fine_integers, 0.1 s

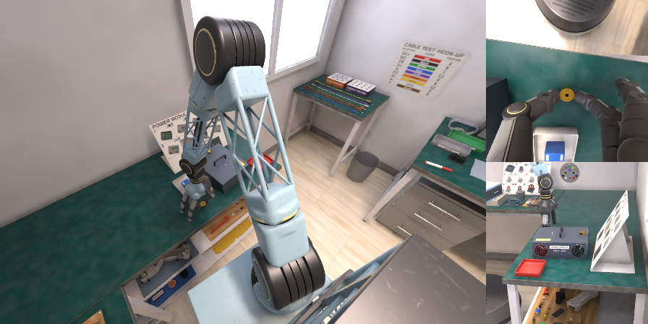R 539 52 36, -3 5 -100, -22 97 5, 21, tips 0 -23 175, 30 95 176, 0 21 178, -30 95 176. Camera 7 160 862, 57 -38 -73, -55 -84 0
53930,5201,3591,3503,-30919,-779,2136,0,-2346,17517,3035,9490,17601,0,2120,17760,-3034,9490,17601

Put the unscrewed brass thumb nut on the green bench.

53945,5165,2440,3537,-30954,-799,647,0,-1575,17278,3034,9455,17617,0,809,17330,-3034,9455,17617
